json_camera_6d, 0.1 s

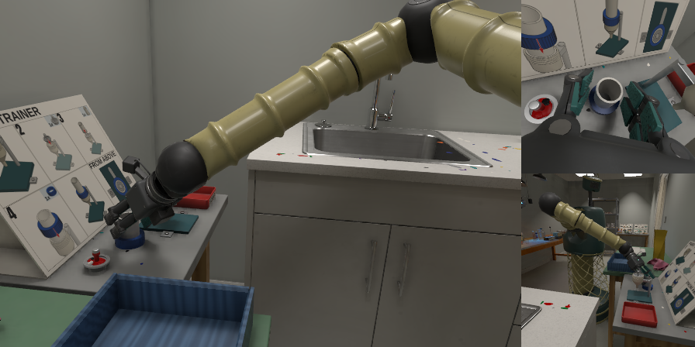R -267 94 799, -61 45 66, 64 -21 74, 58. Camera 404, 4 -95 -31
{"arm": {"position": [-0.267, 0.094, 0.799], "rotation": [-0.467, -0.870, 0.160, 0.642, -0.209, 0.738], "gripper": 0.058}}

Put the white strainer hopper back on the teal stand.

{"arm": {"position": [-0.267, 0.093, 0.798], "rotation": [-0.467, -0.870, 0.160, 0.642, -0.209, 0.738], "gripper": 0.029}}
